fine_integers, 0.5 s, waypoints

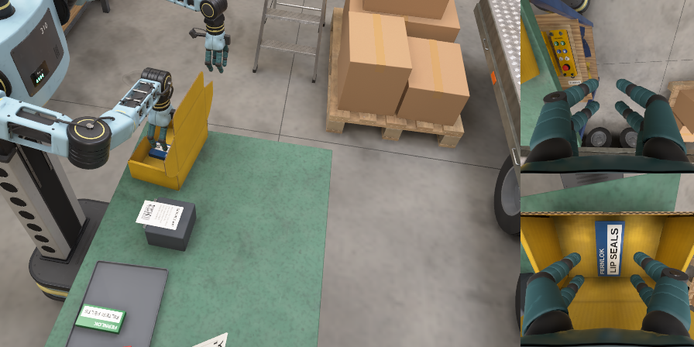R 397 57 100, 0 1 -100, 13 99 1, 70, tips 19 -43 131, 19 43 131, -19 43 131, -19 -43 131. L 491 385 141, 5 -6 -100, 7 100 -5, 23, tips 19 20 131, 19 -19 131, -19 -19 131, -19 20 131. Base. Camera 789 -852 1135, -6 62 -78, 99 16 6
39744,5731,9991,2013,31319,111,7027,1855,-4317,13062,1857,4329,13108,-1857,4296,13102,-1857,-4324,13089,49141,38524,14132,1041,30862,-825,2276,1852,1959,13114,1857,-1937,13084,-1857,-1927,13086,-1857,1975,13128,0,0,0

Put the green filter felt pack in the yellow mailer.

39095,-14750,12758,1279,31413,-48,7098,1855,-4335,13062,1857,4341,13107,-1857,4320,13100,-1857,-4390,13086,49131,38482,14165,1042,30850,-793,2285,1852,2027,13118,1857,-1940,13077,-1857,-1930,13079,-1857,1993,13067,4,0,2
